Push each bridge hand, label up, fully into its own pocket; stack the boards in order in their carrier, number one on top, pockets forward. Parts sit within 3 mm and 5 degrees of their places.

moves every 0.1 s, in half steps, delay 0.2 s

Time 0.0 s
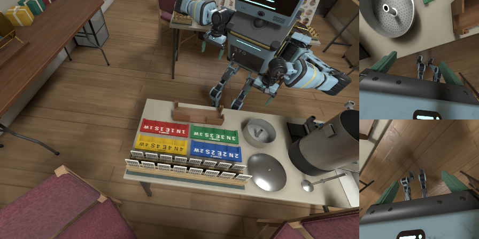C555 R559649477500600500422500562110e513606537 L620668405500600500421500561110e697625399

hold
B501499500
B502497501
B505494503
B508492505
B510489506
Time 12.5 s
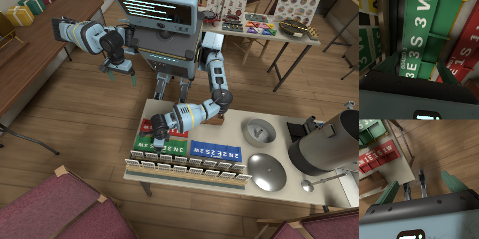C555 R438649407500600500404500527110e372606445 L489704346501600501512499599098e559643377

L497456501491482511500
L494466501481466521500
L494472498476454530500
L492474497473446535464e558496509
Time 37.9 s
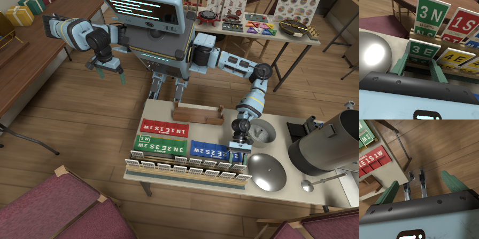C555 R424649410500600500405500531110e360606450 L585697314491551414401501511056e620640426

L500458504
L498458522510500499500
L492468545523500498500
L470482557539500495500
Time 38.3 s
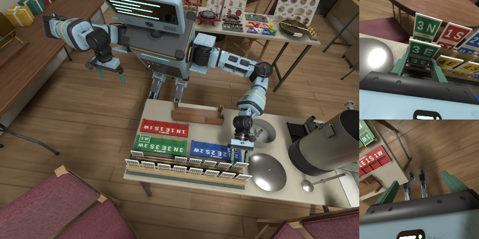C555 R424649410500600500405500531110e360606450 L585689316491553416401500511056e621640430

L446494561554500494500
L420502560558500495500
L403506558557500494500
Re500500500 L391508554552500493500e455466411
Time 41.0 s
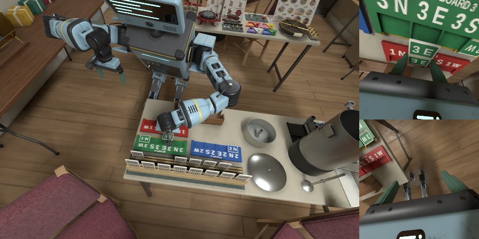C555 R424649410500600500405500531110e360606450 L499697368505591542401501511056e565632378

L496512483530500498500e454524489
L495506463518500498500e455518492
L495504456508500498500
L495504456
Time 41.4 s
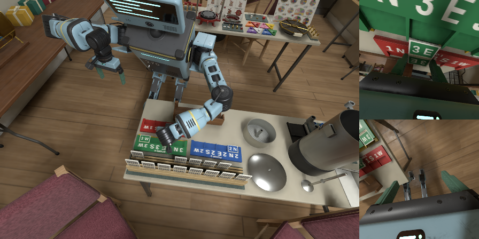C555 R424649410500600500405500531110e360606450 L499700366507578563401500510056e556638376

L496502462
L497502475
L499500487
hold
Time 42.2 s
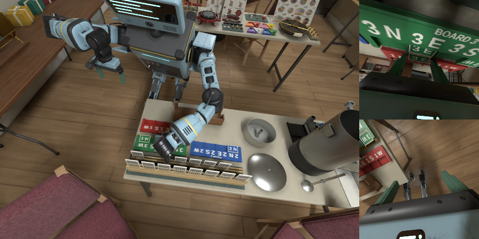C555 R424649410500600500405500531110e360606450 L498700358507577564401501511064e549640375

L501500503497500501500
L502498516483500501500
L504494531467500503500
L505496544462500504472e577460514
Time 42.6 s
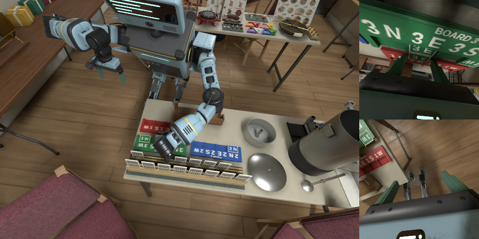C555 R424650409500600500405500531110e360606450 L498700359507580559401501511062e552638375

L507504552461500505500e570464517
L506510554461500505500e562472519
L503514535462500504500e541478514
L499516509466500504500
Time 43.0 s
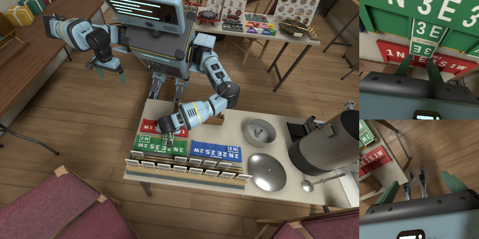C555 R424649410500600500405500531110e360606450 L499701370504595532401501510034e568631379

L497510479473500504500
L497504457480500501500
L496502452484500502500
L494502458487500501500
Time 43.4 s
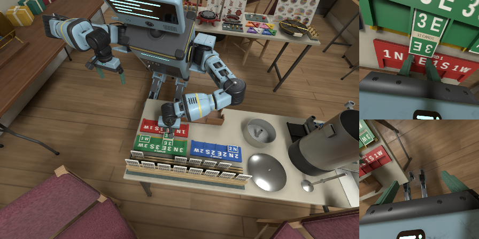C555 R424649410500600500405500531110e360606450 L499703367502599511401501510034e570629380

L496500469
L498500482
L499500490
L500500496
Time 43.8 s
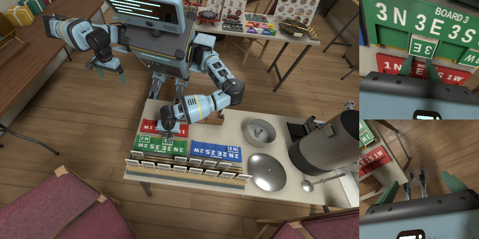C555 R424649410500600500405500531110e360606450 L498704360501600505401501510034e569629379

hold
hold
hold
L503482499494500501500
L507464500484500502500e522472510
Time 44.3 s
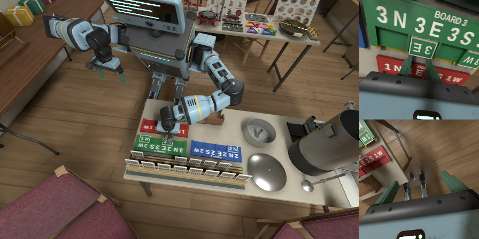C555 R424649410500600500405500531110e360606450 L498704359501600505401501510034e569629379

L516456494472500503500e534466517
L525456483459502504528e547472523
L533462471449500505500e552480527
L538468460443500506500e551490528
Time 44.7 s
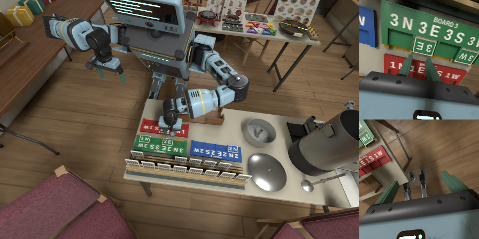C555 R424649410500600500405500531110e360606450 L502695357499599485401501511035e576623383

L538478453442500505500
L536484447441500507500
L534492444441500507500
L532500440443500506500
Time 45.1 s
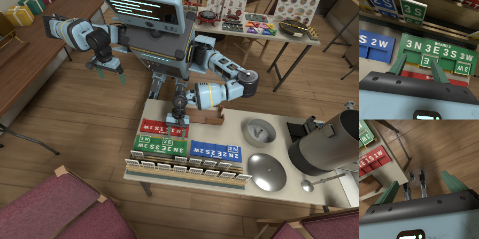C555 R424649410500600500405500531110e360606450 L510689347494583444401500510062e587624389

L524506441452500504500e516534508
L517512449460500503500e503524499
L506512461473502501500e499522497
L500512474484502502500e499518497
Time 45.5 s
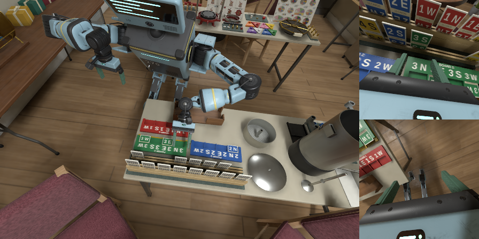C555 R424649410500600500405500531110e360606450 L515690335492557418401500510062e591631391

L500504486492500502500
hold
hold
hold
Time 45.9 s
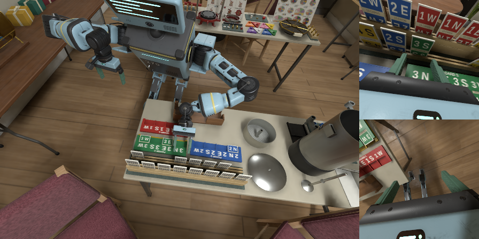C555 R424649410500600500405500531110e360606450 L515692331490550414401500511062e591633390

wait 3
L499510483
L497520465
L495524461
L496520466
L498514477
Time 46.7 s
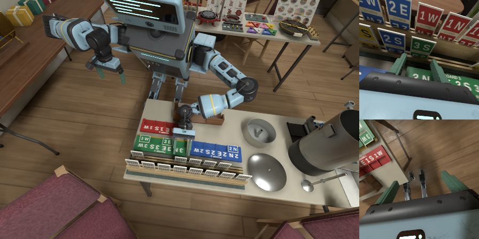C555 R424649410500600500405500531110e360606450 L515695326491550414401500511062e588635388

L499508487
L499504494
L499502497
hold
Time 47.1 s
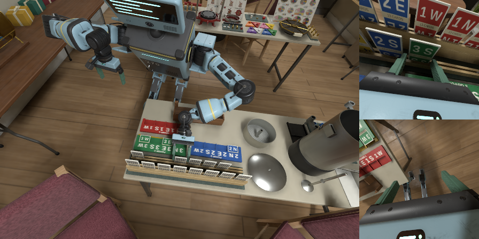C555 R424649410500600500405500531110e360606450 L514698322491550414401500511062e587636387

L498500499500500500486
hold
L500500500
hold
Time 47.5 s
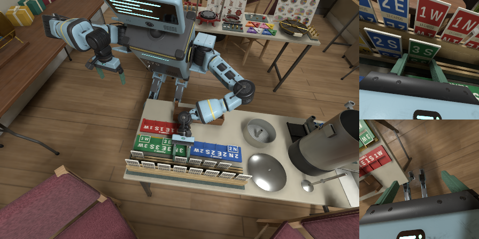C555 R424649410500600500405500531110e360606450 L514698322491550414401500511056e587636387

L500498500
L500490500
L500480500e502484501
L500468500
L500458504503500499500
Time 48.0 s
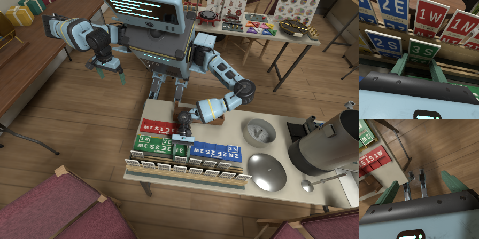C555 R424649410500600500405500531110e360606450 L514696322490550414401500511056e587635388

L502460523511500498500
L501468543521500497500
Re501500498 L493482555537498495500e501460506
L484494558552498493500e483450496
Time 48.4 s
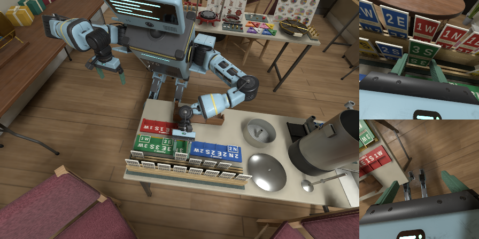C555 R424649410500600500405500531110e360606450 L514687327491557419401500511056e590630390

L470500557561500494500
L459506557564500494500
L445508555564500494500
L435508553562500493500
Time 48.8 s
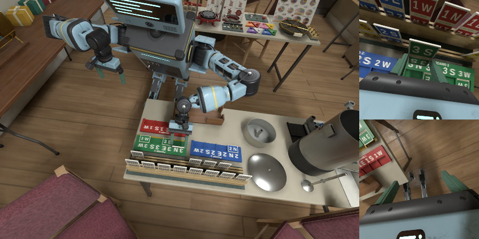C555 R424649410500600500405500531110e360606450 L509687339495586450401501511056e584621387

L426512552559500493500
L420514550557498494500e401506465
L423518545551498495500e409514472
L432520539544500498500e417526477
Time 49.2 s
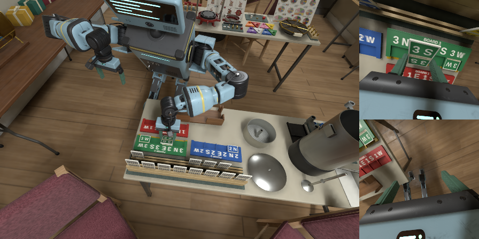C555 R424649410500600500405500531110e360606450 L493689351500600493401501510056e565620380

L454520530534500498500e442524486
L475520520523500498500e467524493
L491512511510500499500e482512495
Le494502498
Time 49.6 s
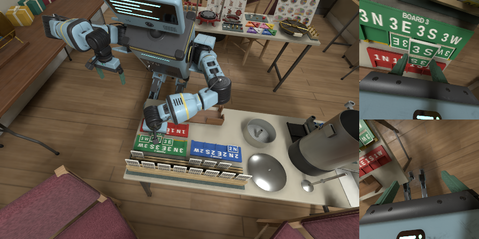C555 R424649410500600500405500531110e360606450 L482693358503598519401501510056e551625376

L500498500500500500500
hold
hold
hold
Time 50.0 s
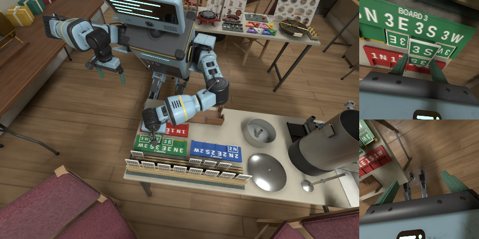C555 R424649410500600500405500531110e360606450 L482694358503598521401501510056e550625376

hold
L504508534520500499500
L509516568541500496500
L510522569548500496500
L507524552548500496500
L502520518541500496500
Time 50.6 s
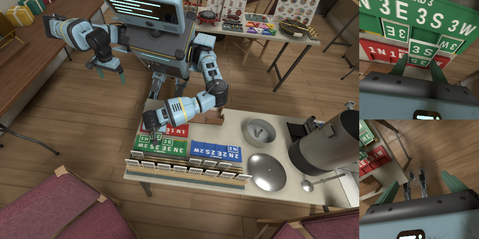C555 R424649410500600500405500531110e360606450 L483696367505592539401501511056e550631375

L498512484529500495500
L495506463517500496500
L495504456508500498500
L495502456
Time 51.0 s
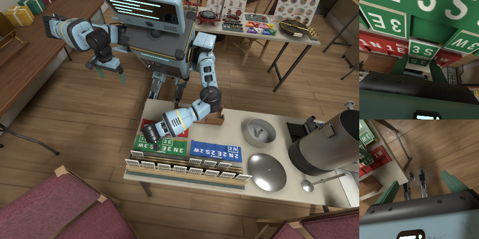C555 R424649410500600500405500531110e360606450 L483700369507577563401501510056e542640375

L496504462e465504503
L497502475e475498503
L500502488
hold
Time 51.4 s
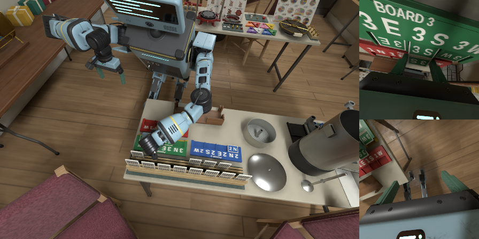C555 R424650410500600500405500531110e360606450 L482700360507576565401501511056e534641375

L500502500500500500510
L500502500500500500506
hold
hold
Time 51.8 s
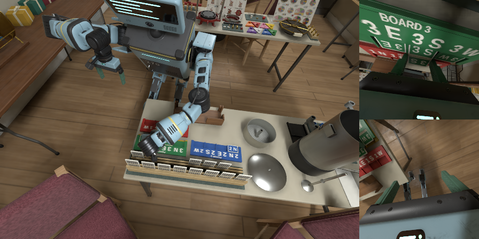C555 R424649410500600500405500531110e360606450 L482700359507576564401501511063e533641375

L500500500497500501500
L501498513486500500500
L503494525473500501500
L505494532466500504472
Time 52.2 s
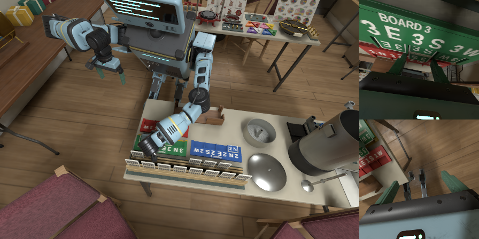C555 R424649410500600500405500531110e360606450 L482701360507578563401501511062e537640375

L505500544463502505500
L506506554462500504500e562456507
L504512545462500504500
L503516525463500505500
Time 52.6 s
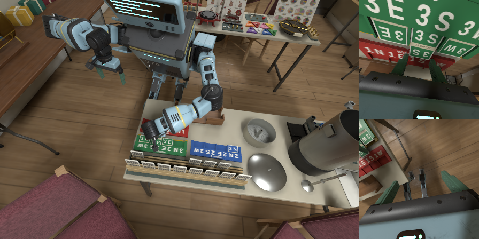C555 R424649410500600500405500531110e360607450 L483700368506592540401501511039e551630375

L499514497469500504500
L497508467476500504500
L494502453483502504500
L496500452486502503500
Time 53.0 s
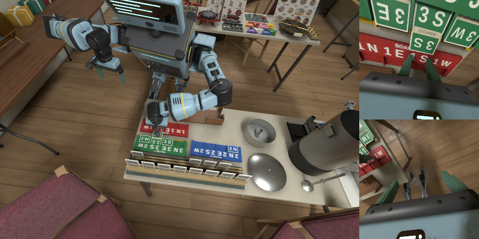C555 R424649410500600500405500531110e360607450 L484703371503599515401501511034e555627376

L496502462490500501500e493492500
L496502476
L497500486
L500500493
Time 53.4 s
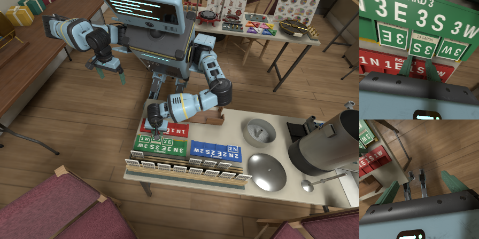C555 R424649410500600500405500531110e360606450 L483704362501600506401501511034e554626376

hold
hold
L498500499
hold
L500500500
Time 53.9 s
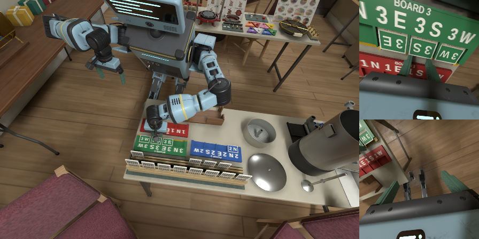C555 R424649410500600500405500531110e360606450 L482704360501600506401501511034e553626376

hold
hold
L507484500493500500500
L517468499487500501500
L535460494476500504500
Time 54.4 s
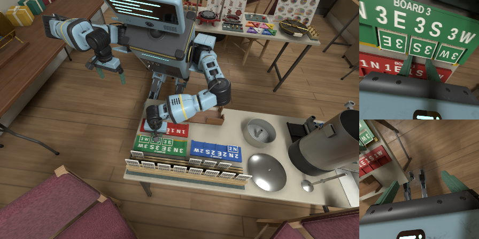C555 R424650410500600500405500531110e360606450 L483702360501600504401501511034e554625376

L555460485466500504528
L575464472459500504500
L585470465455500504500e590476537
L588476459452500504500
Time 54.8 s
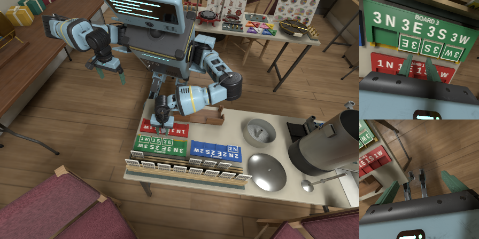C555 R424649410500600500405500531110e360606450 L494694357498598480401500511049e569619381

L590480456452500504500
L590488453452500504500
L588492450452500504500e589554553
L582498443452500504500e579560554
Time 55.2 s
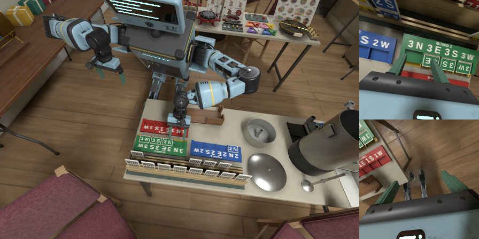C555 R424649410500600500405500531110e360606450 L514689347494584446401500511062e590621391

L576502442452500504500e564548551
L556506446459500504500
L538510453467500503500
L521512464477500502500
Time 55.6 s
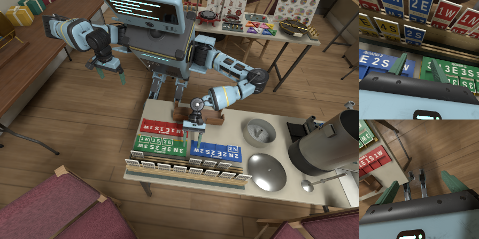C555 R424649410500600500405500531110e360606450 L530690335492561421401500511062e604632402

L507510474484500502500
L501506487
hold
hold
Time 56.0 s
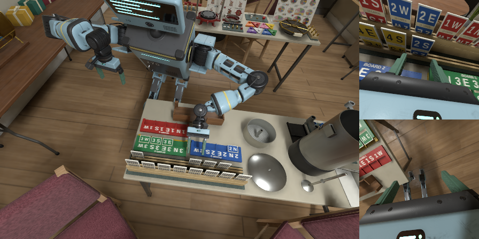C555 R424649410500600500405500531110e360606450 L533692329491551414401501511062e605635403

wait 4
L498510482
L495520463
L496522462
L497520467
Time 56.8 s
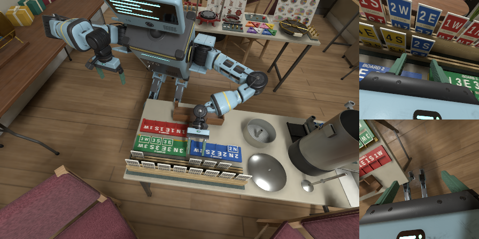C555 R424649410500600500405500531110e360606450 L533693327491551414401501511062e603635400

L498512477
L499508487e488498490
L500504493
hold
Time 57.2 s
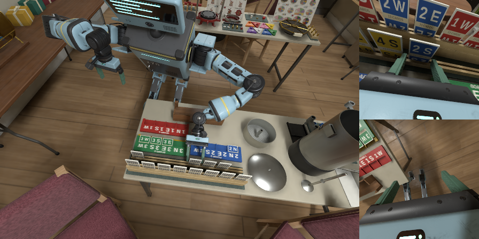C555 R424649410500600500405500531110e360606450 L532697320491551414401501511062e600636397

hold
L500500500500500500486
hold
hold
hold
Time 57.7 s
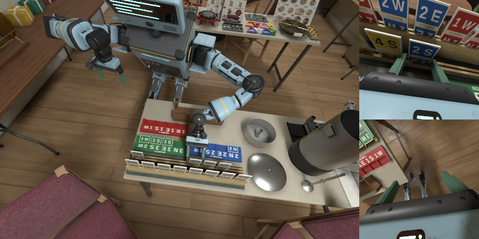C555 R424649410500600500405500531110e360606450 L532697320491551414401501511057e600636397

L500498500
L500492500
L500482500
L500466500
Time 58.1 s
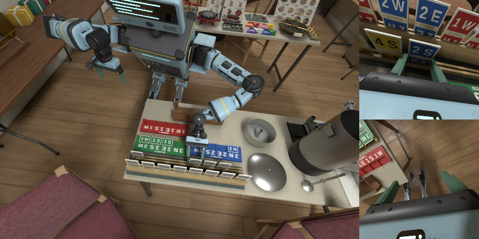C555 R424649410500600500405500531110e360606450 L532697320491551414401501511056e600635397

L500456504502500501500
L502460523510500499500
Re500500500 L507468540519500496500e519474522
L515482550535500494500e518478524
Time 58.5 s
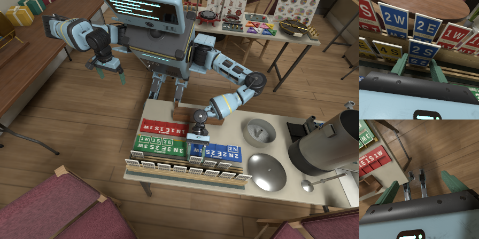C555 R424649410500600500405500531110e360606450 L532690321491552415401500511056e601634399

L520496554549500494500e517486521
L525504554558500495500
L530510553562500493500
L537512553562500493500
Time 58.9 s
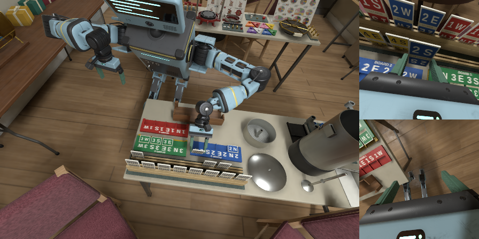C555 R424649410500600500405500531110e360606450 L536687333494578438401501511056e606629405

L546514551562502493500
L554518549562502493500
L558522547561500494500e491496492
L555526543555500493500e489498488
